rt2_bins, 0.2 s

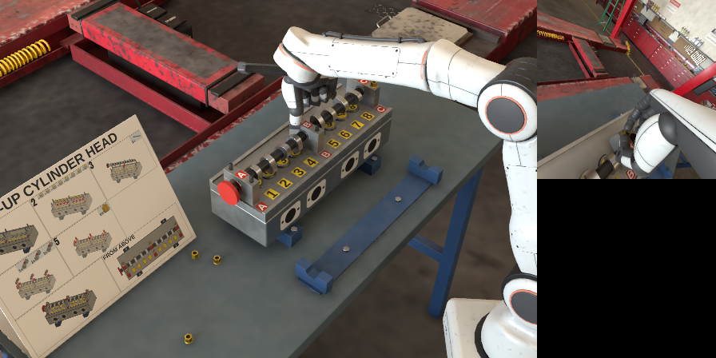R 499 -447 186, 0 0 -100, -12 -99 0, 1, tips 25 49 155, 26 80 157, 9 63 100, -14 60 89, -31 58 80. Base. Camera 478 805 1178, 5 -73 -68, -100 -7 0

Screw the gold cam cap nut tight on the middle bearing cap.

0 128 128 128 128 128 128 241 128 124 129 128 132 129 128 128 128 128 128 128 128 128 128 128 128 128
